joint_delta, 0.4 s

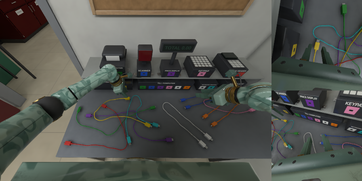R joints -10 75 -3 124 78 -47 15, 428 -332 196, 58 36 -73, 53 -85 1, 35. L joints 54 17 -61 68 90 -87 -24, 519 65 62, 1 -34 -94, -100 -2 0, 33. Torso joints 399. Base. Head 0 53. Camera 120 0 628, 60 0 -80, 0 -100 0

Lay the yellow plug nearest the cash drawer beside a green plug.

L487493502478489522468500 B500500500
